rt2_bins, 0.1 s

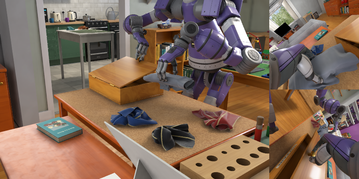R 348 -113 960, 35 0 -94, -1 100 0, 8, tips 16 30 124, 16 62 125, 7 45 63, -10 43 55. L 443 231 938, 0 0 -100, -100 3 0, 60, tips 17 2 124, 21 -74 125, 4 -72 126, -13 -70 122. Base. Camera 1199 1093 1239, -54 -79 -30, -83 56 -1

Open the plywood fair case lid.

0 130 128 133 128 128 128 255 128 128 128 128 128 128 128 128 128 128 128 128 128 128 128 128 128 128 135 128 128 128 128 128 128 128 128 128 128 128 128 128 128 128
